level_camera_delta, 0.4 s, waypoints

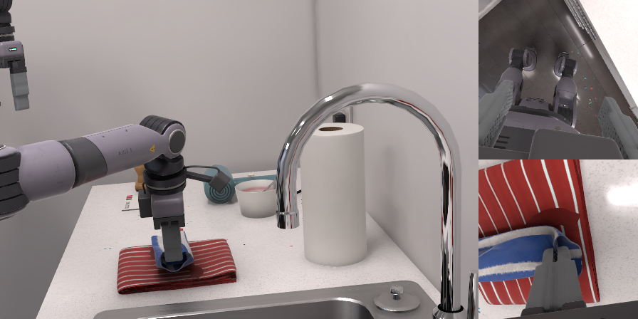R -137 410 1090, -1 98 20, 10 20 -97, 2. L -486 184 1402, 0 100 0, 77 0 -64, 94. Camera 465, -2 23 97, 100 7 0

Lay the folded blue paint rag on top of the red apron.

R501510492495500500538 L500500500
